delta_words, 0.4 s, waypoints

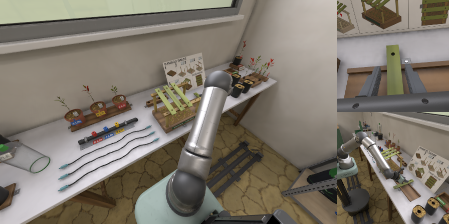R 289 597 764, -40 64 65, 85 0 52, 42. Base. Camera 661, 0 73 69, 100 0 0

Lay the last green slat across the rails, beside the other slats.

R left 3 down 40 away 7 tipaway 0 B500500500
